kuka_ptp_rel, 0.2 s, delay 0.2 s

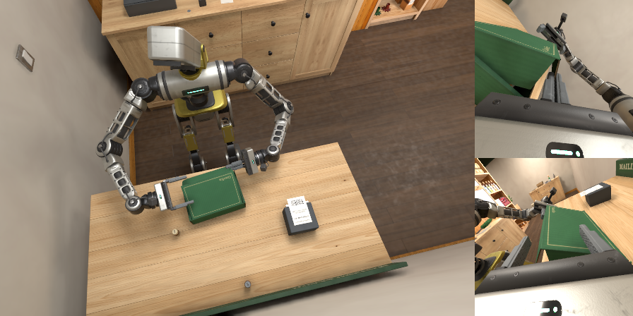R joints 66 45 -67 71 -26 74 -76, 505 -122 159, -12 98 -14, 97 9 -22, 96. L joints 26 41 -31 101 130 -53 -34, 441 66 134, 11 -99 2, -74 -7 66, 2. Torso joints 379. Base. Camera 873 43 1132, -43 6 -90, 23 97 -4

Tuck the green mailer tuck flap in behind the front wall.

R: PTP_REL {A1 -0.18, A2 0.58, A3 -0.98, A4 0.72, A5 0.64, A6 -1.08, A7 -4.34}
R: GRIP(90.0)
L: PTP_REL {A1 0.14, A2 -0.29, A3 0.14, A4 -0.40, A5 -0.29, A6 -0.48, A7 -1.31}
L: GRIP(1.3)
